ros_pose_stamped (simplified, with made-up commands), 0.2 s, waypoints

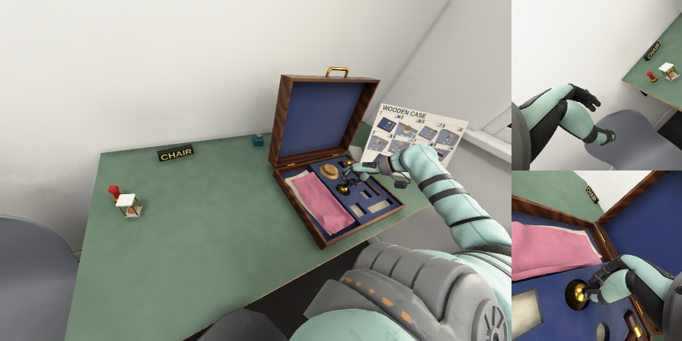R 235 -652 74, 0 1 -100, 97 26 0, 10, tips 12 28 105, 18 51 106, 4 50 105. L 482 283 261, 25 -9 -97, -91 33 -26, 49, tips 12 -8 105, 18 -70 105, 3 -70 105. Base. Head -41 35. Camera 188 -58 504, 46 -53 -71, -63 -76 16
right_pose: {position: {x: 0.2350, y: -0.6515, z: 0.0744}, orientation: {x: -0.610, y: -0.792, z: -0.004, w: 0.004}}
right_gripper: {position: 0.0099}
right_thumb: {thumb_x: 0.0125, thumb_y: 0.0278, thumb_z: 0.1050}
right_index: {index_x: 0.0180, index_y: 0.0507, index_z: 0.1059}
right_middle: {middle_x: 0.0038, middle_y: 0.0498, middle_z: 0.1052}
left_pose: {position: {x: 0.4824, y: 0.2827, z: 0.2611}, orientation: {x: -0.567, y: 0.813, z: -0.108, w: 0.076}}
left_gripper: {position: 0.0486}
left_thumb: {thumb_x: 0.0124, thumb_y: -0.0085, thumb_z: 0.1047}
left_index: {index_x: 0.0179, index_y: -0.0696, index_z: 0.1054}
left_middle: {middle_x: 0.0030, middle_y: -0.0698, middle_z: 0.1051}
base: {forward: 0.0000, left: 0.0000, turn_left: 0.000}
head: {pan: -0.710, tilt: 0.607}

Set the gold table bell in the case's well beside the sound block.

right_pose: {position: {x: 0.2351, y: -0.6516, z: 0.0766}, orientation: {x: -0.610, y: -0.792, z: -0.004, w: 0.004}}
right_gripper: {position: 0.0139}
right_thumb: {thumb_x: 0.0125, thumb_y: 0.0259, thumb_z: 0.1045}
right_index: {index_x: 0.0180, index_y: 0.0532, index_z: 0.1055}
right_middle: {middle_x: 0.0038, middle_y: 0.0528, middle_z: 0.1047}
left_pose: {position: {x: 0.4822, y: 0.2828, z: 0.2612}, orientation: {x: -0.567, y: 0.813, z: -0.109, w: 0.076}}
left_gripper: {position: 0.0483}
left_thumb: {thumb_x: 0.0126, thumb_y: -0.0077, thumb_z: 0.1047}
left_index: {index_x: 0.0179, index_y: -0.0698, index_z: 0.1054}
left_middle: {middle_x: 0.0031, middle_y: -0.0700, middle_z: 0.1051}
